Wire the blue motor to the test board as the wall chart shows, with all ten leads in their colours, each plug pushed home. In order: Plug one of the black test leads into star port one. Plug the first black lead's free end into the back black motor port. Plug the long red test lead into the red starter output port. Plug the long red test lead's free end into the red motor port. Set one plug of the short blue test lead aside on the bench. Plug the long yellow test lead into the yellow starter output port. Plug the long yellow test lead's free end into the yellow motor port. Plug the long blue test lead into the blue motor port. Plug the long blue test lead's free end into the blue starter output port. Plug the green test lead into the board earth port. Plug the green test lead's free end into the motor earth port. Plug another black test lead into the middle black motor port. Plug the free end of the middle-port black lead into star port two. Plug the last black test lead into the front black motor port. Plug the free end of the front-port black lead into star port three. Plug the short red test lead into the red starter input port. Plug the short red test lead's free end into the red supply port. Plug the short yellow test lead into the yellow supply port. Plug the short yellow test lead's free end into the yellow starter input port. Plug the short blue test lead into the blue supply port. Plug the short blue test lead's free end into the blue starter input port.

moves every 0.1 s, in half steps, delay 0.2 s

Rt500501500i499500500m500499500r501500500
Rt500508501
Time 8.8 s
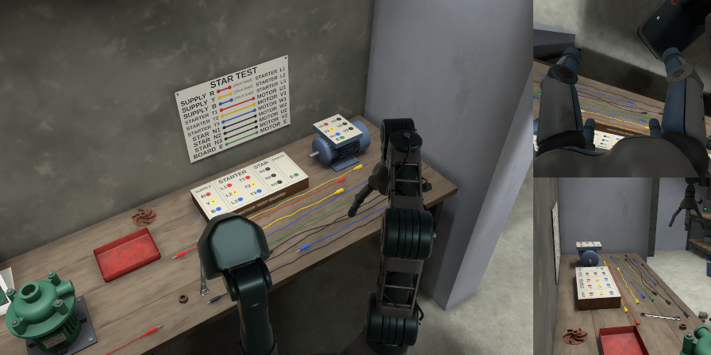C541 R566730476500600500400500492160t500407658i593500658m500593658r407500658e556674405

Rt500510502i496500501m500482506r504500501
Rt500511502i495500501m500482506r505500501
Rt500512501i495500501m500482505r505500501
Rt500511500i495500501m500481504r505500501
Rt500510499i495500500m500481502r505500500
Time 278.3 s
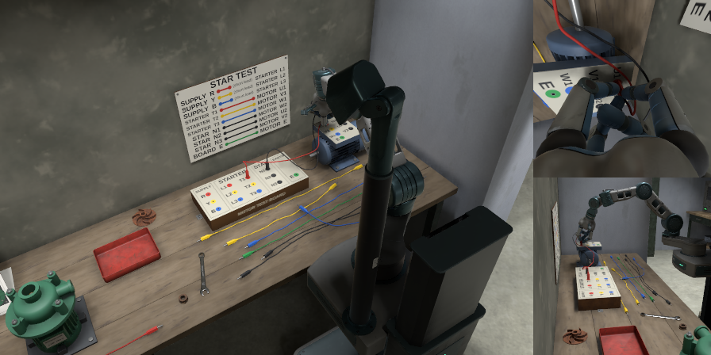C541 R541761635510590542522457587000t500480657i512500652m500477598r494500650e558684543

R500538500
hold
hold
R501530498t500499500
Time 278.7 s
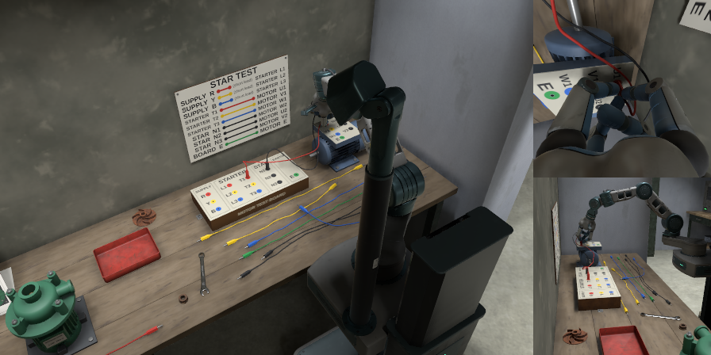C541 R541762635509590543523456587000t500480657i512500651m500477598r494500649e558684543

R501522498t500499501
R500516500
R500510500
hold
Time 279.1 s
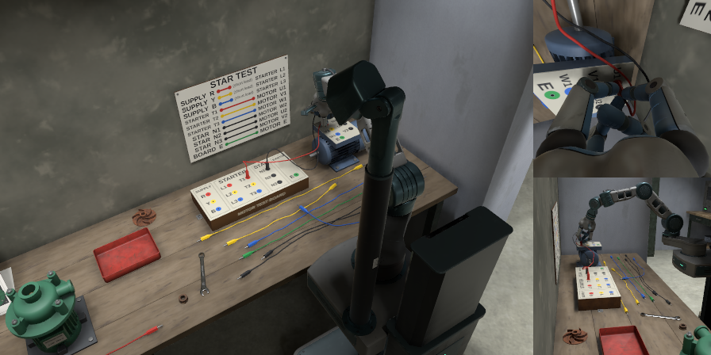C541 R542761635509590543523456587000t500480657i512500651m500477598r494500649e558684543

Rt500501499
hold
hold
Rt500485500i507500499r490500502
Rr492500501
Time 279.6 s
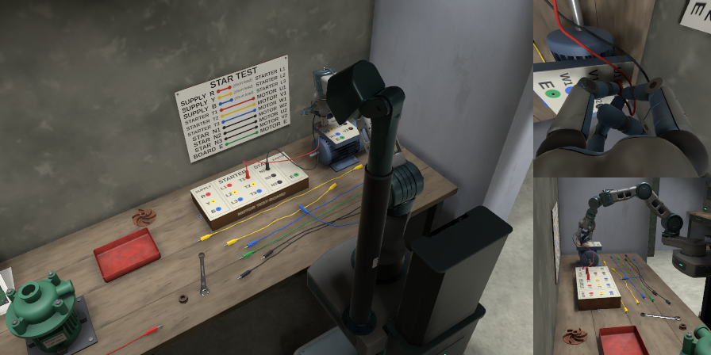C541 R542761635510590542522457587000t500480657i513500652m500477598r494500650e558684543

Ri507500499r491500501
Ri507500499r489500503
Ri505500503r490500505
Ri498500502r497500503
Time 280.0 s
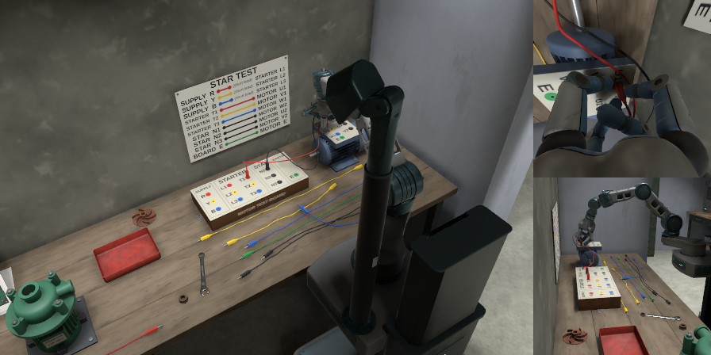C541 R541763635510591541522458588000t500466657i519500651m500477598r485500651e558685543

Ri493500501r502500502
Ri494500501r503500502
Ri497500502r501500502
Ri500500503r499500502
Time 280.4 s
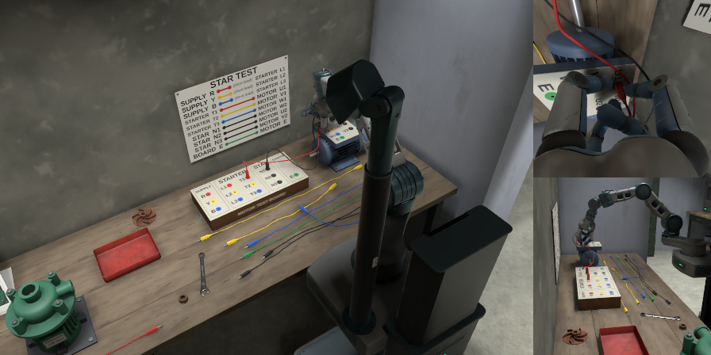C541 R541763635510591541522458588000t500465657i518500652m500477598r481500655e558684543

Ri502500503
Ri503500503
R500498500
R500486497498496499500
R499470494494492498500
R498450493490486497500
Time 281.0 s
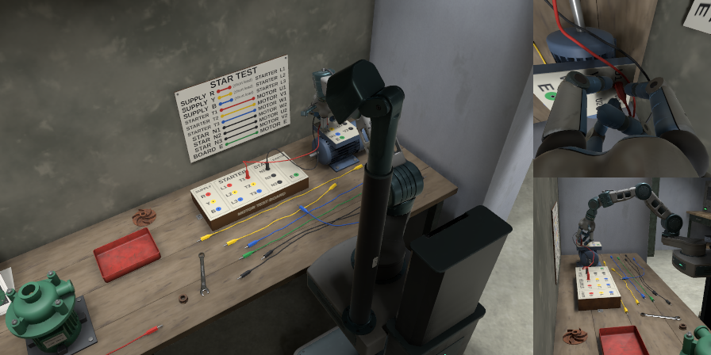C541 R542763635510591541522458588000t500465657i519500657m500477598r480500657e558684543

R498434490488482495500
R496418486488480495500
R494414476487480494500
R486442452487478494500e494484482
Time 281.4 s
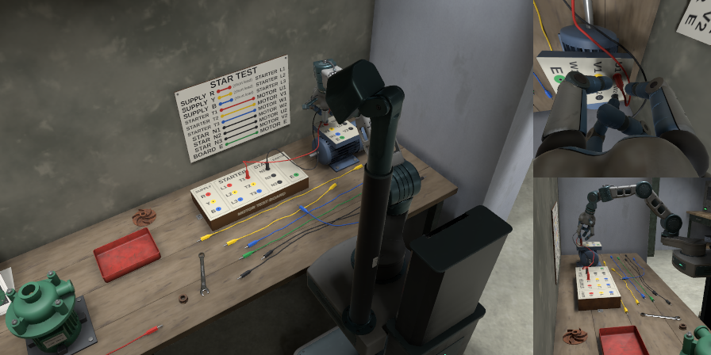C541 R541753633508593537513462592000t500465657i520500657m500477598r480500657e558682542

R475482424484478494500
R473512407485478496500
R470532405487480497500
R470542405487480497500
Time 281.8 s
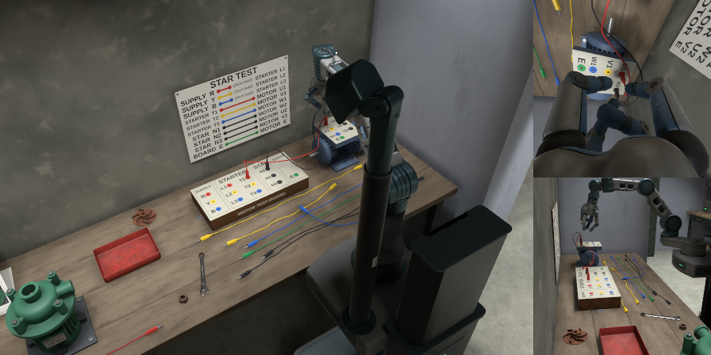C541 R538741623507596529496471596000t500465657i520500657m500477598r480500657e557678538

R470544405487480497500
R470546405487480500500
R470550408487480500500
R473554410487480500500
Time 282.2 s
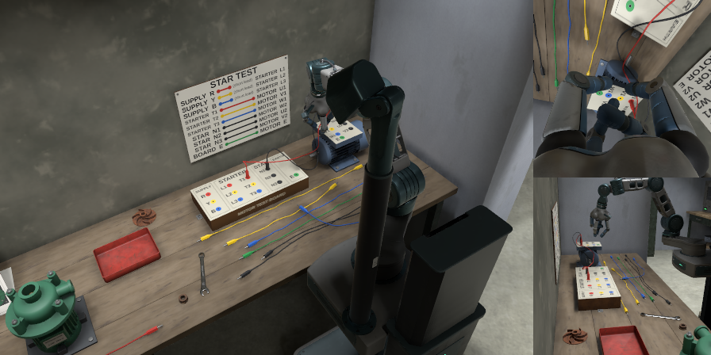C541 R531749603505597522481480596000t500465657i520500657m500477598r480500657e561672527

R472556412487480500500
R472554412487480500500
R472556414487480500500
R474566421487480503500
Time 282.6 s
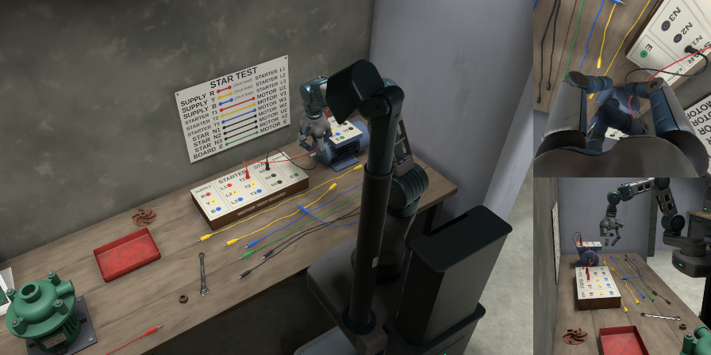C541 R525760583503599515467487593000t500465657i520500657m500477598r480500657e563670520

R477574428487480503500
R483584442487480503500
R486590454489480501500
R492574470490484502500e478530523
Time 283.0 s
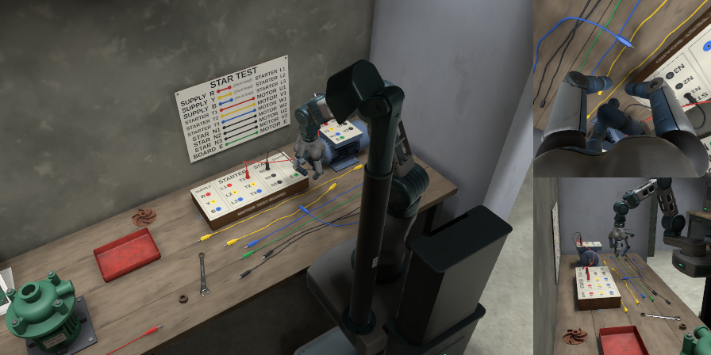C541 R520774566502600507453495588000t500465657i520500657m500477598r480500657e561670518

R494550482495490503500
R499524492
hold
hold
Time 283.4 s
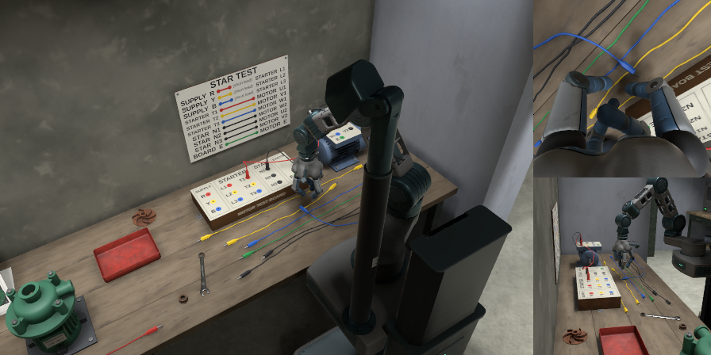C541 R517789558500600500443500582000t500465657i520500657m500477598r480500657e556675522

hold
hold
hold
hold
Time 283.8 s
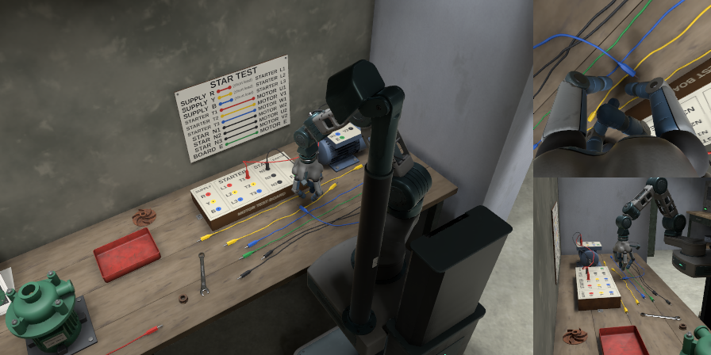C541 R517790558500600500443500582000t500465657i520500657m500477598r480500657e556675522

R496508492505496504500
R493516481509494508500
R489526470518492513500
R488534464521490515500
R490538468518490513500
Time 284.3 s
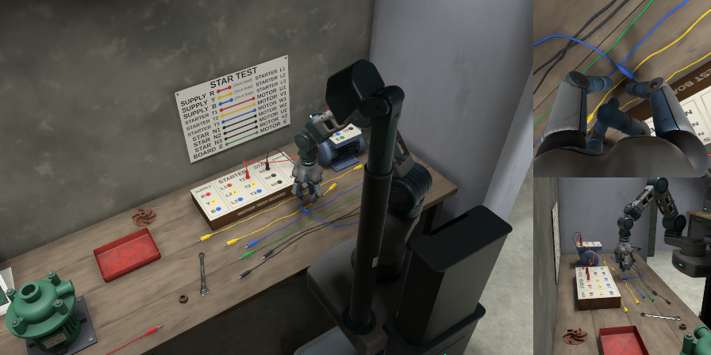C541 R516792556497600503441495581000t500465657i520500657m500477598r480500657e556675521

R495538481511494509500
R496532492
R500522497502500501500
R498516499
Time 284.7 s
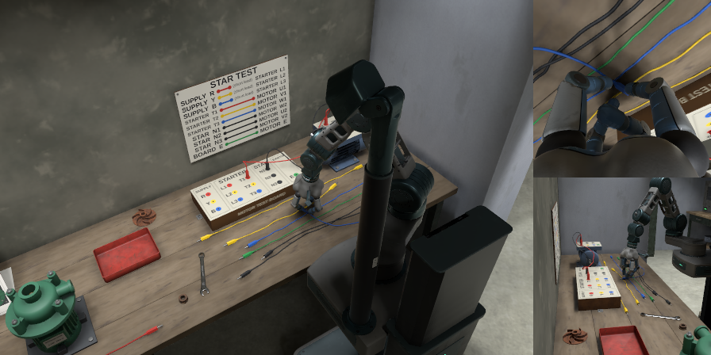C541 R514800551488598515438480576000t500465657i520500657m500477598r480500657e554676517

R499514502
R497512503
hold
hold
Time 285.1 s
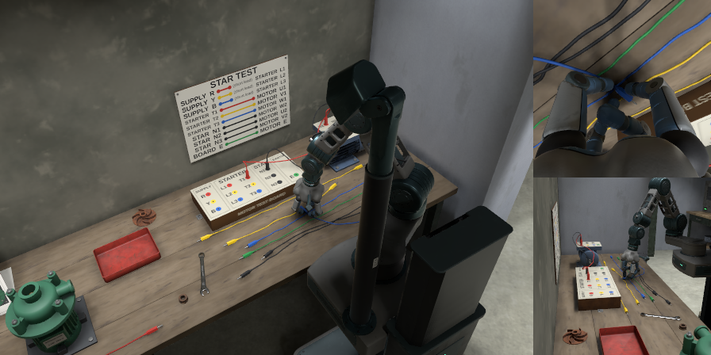C541 R514803550488598515437480576000t500468656i520500657m500477598r480500657e553677518

Ri496500500r513500494
Rr516500492
Rr515500491
Rr514500492
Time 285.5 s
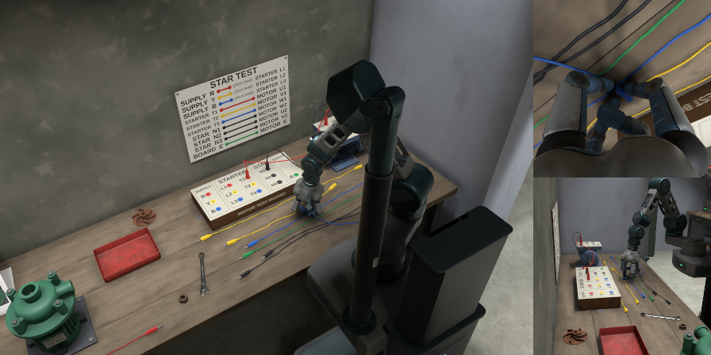C541 R514803550488598515437481576000t500468656i518500657m500477598r486500654e553677518

Rr512500493
Rr511500493
hold
hold
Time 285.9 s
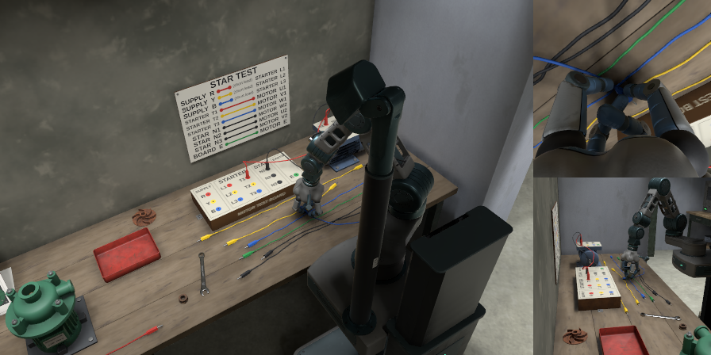C541 R514803550488598515437481576000t500468656i516500657m500477598r503500645e552677518

hold
Ri503500500r486500510
hold
Rr485500510
Rr485500508
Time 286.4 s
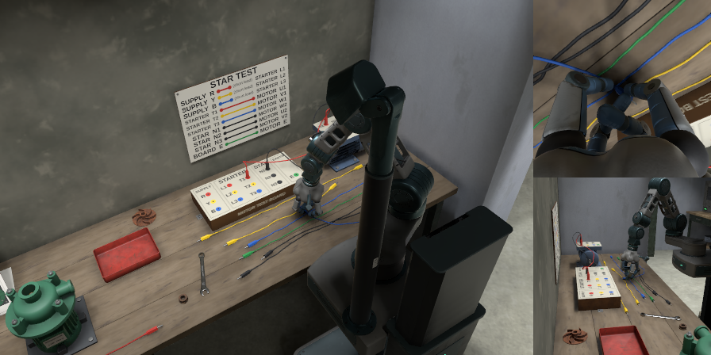C541 R514803550488598515437481576000t500468656i518500658m500477598r505500644e552677518

R497512503r484500508
Rr484500507
Rr484500506
Rr494500502
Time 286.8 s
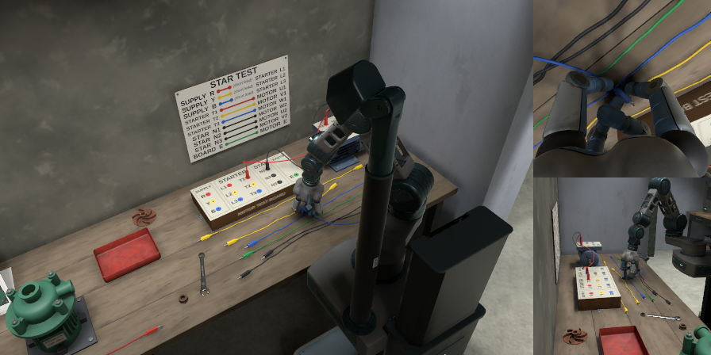C541 R514803550488598515437481576000t500468656i520500658m500477598r487500655e552677518

Rr501500500
Rr504500498
hold
Rr502500499
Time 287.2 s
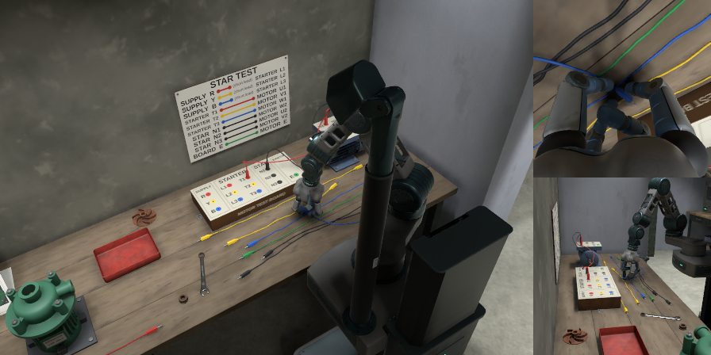C541 R514803550488598515437481576000t500468656i520500658m500477598r476500659e552677518

R496510505502500501500
R495510506491500492500
R494510508482500485500
R492508509474500481500
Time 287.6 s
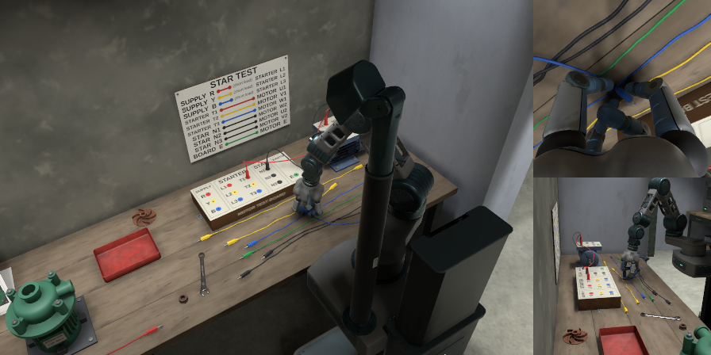C541 R514803550489598515437481576000t500468656i520500658m500477598r479500658e552677518

R492504506473502480500
R493504505474500478500
R496504505475500479500
R497508503483500486500
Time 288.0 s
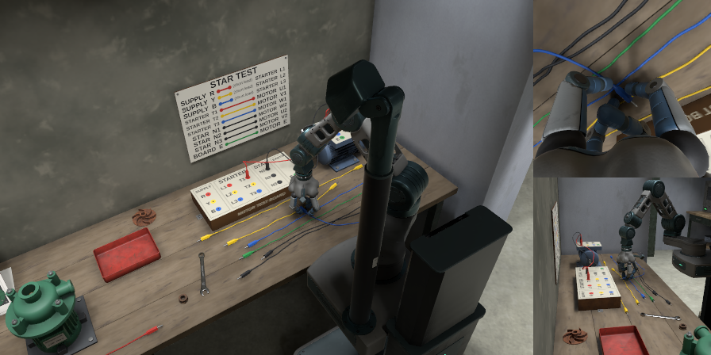C541 R513804551502600497437503577000t500466657i520500658m500477598r480500658e547681526

R499510502
R500512500i501500499
Rr501500500
Ri501500500
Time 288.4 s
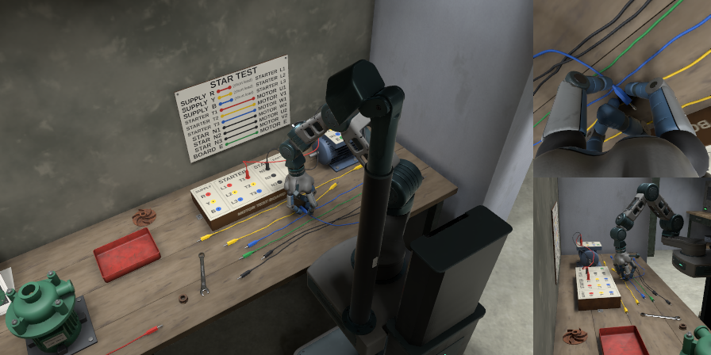C541 R513804551512598485437519576000t500465657i520500657m500477598r480500657e541685531

Ri500500501r500500501
Ri499500502r500500502
Ri497500501
hold
R503510497498500499500
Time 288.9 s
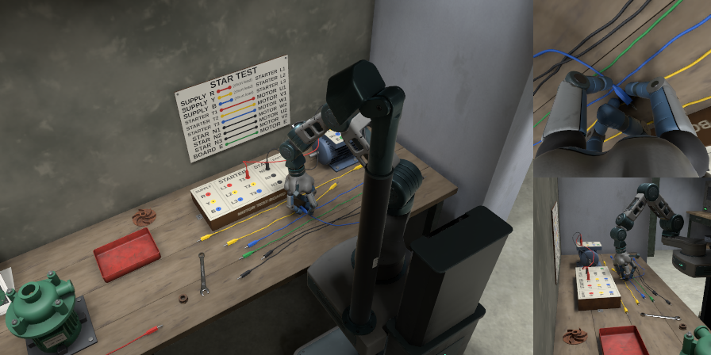C541 R513804551512598485438519576000t500465657i520500657m500477598r480500657e541685531

R505508494496500499500
R506510492
R508510491i503500500r498500499
R508510491498500499500i506500500r496500500
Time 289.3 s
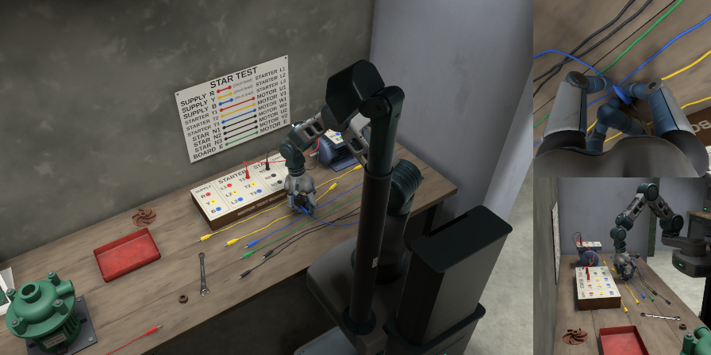C541 R513804551513598485438520576000t500465657i518500657m500477598r482500658e541685531

R505510494i509500500r493500500
Ri511500502r491500502
Ri512500504r489500504
Ri507500504r493500504
